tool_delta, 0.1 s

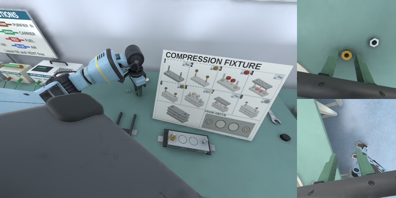R 427 300 -137, 1 100 1, -16 1 -99, 41. L -57 448 432, 1 100 0, -47 0 88, 37. Base. Head 39 50. Camera 471, 0 76 65, 100 0 0

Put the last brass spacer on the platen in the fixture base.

R500500500 L500500510500500500500 B500500500
